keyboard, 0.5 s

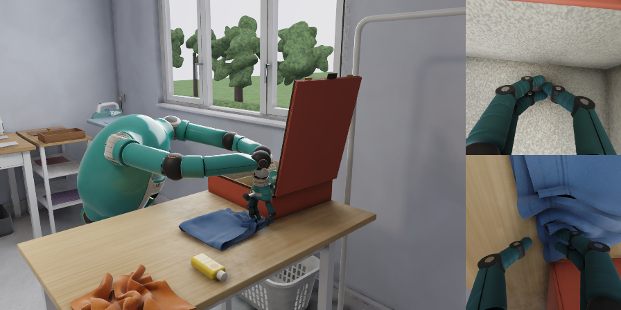R 101 589 1334, 3 100 9, -66 -5 75, 37, tips 0 -27 145, 12 28 146, -12 26 147. L 207 600 1508, 37 84 -40, -76 2 -65, 0, tips 0 8 144, 12 -5 145, -12 0 141. Base. Camera 624, 0 25 97, 100 1 0

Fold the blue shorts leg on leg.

R> d17 r3 w15 l1 z13
